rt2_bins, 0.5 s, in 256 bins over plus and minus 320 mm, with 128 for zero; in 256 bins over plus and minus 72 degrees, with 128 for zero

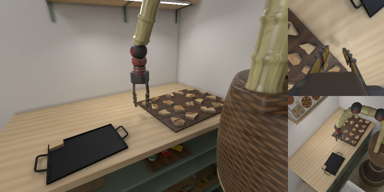R 464 401 73, -1 1 -100, 15 99 1, 49. Base. Camera -232 392 385, 93 -1 -36, -3 -100 -5

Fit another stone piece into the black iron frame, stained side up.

0 146 102 126 127 128 152 161 128 128 128
